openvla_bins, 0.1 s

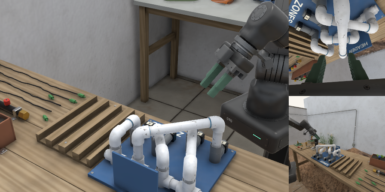R 173 -22 960, -61 74 28, 22 50 -83, 42. Camera 729, -1 -85 -52

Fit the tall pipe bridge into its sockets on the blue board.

128 128 128 128 128 128 97
